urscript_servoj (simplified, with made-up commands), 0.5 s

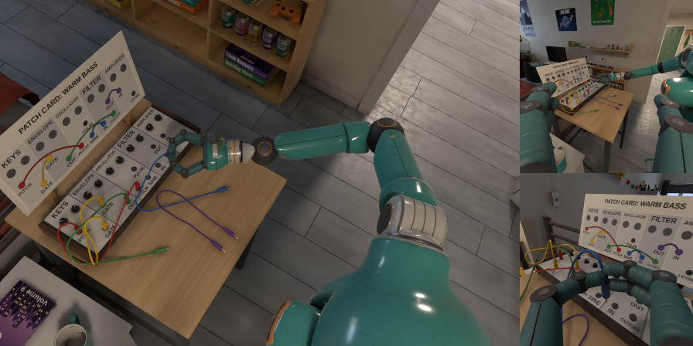R joints 13 68 -21 109 133 8 13, 548 -323 151, 92 38 -12, 40 -91 15, 0, tips 0 -10 129, 12 4 130, -12 9 130. L joints 16 37 34 132 -62 78 -120, 326 207 350, 28 -96 -7, -96 -28 -2, 126, tips 0 75 145, 12 -74 147, -12 -74 147. Torso joints 475. Base. Camera 286 175 1071, 3 -51 -86, -93 -33 15
right: servoj([0.2213, 1.1934, -0.3724, 1.9110, 2.3150, 0.1371, 0.2188])
right: rq_move(255)
right: set_thumb([0.000, -0.010, 0.129])
right: set_index([0.012, 0.004, 0.130])
right: set_middle([-0.012, 0.009, 0.130])
left: servoj([0.2835, 0.6480, 0.5948, 2.3062, -1.0824, 1.3670, -2.1003])
left: rq_move(0)
left: set_thumb([0.000, 0.075, 0.145])
left: set_index([0.012, -0.074, 0.147])
left: set_middle([-0.012, -0.074, 0.147])
set_torso([0.475])
set_base([0.000, 0.000, 0.0000])

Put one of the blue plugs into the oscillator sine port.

right: servoj([0.2903, 0.8071, -0.3338, 1.7093, 2.0783, 0.1385, 0.2778])
right: set_thumb([0.000, 0.007, 0.116])
right: set_index([0.012, -0.008, 0.121])
right: set_middle([-0.012, -0.008, 0.121])
left: servoj([0.2847, 0.6488, 0.5968, 2.3074, -1.0809, 1.3665, -2.0991])
set_base([0.000, 0.000, -0.0001])
